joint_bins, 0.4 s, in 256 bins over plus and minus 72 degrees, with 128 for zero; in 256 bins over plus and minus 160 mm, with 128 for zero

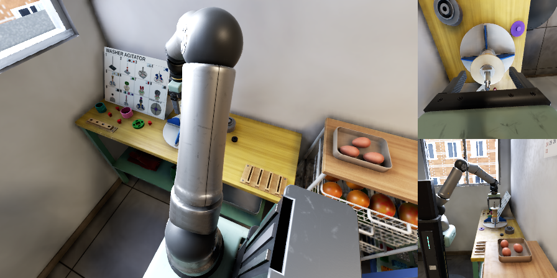R joints 84 29 33 98 -18 59 -44, 307 -445 196, 0 0 -100, 0 100 0, 100. Torso joints 425. Camera -37 80 712, 25 -58 -77, -92 -40 0

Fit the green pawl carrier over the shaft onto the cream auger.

126 120 130 112 135 150 125 231 128
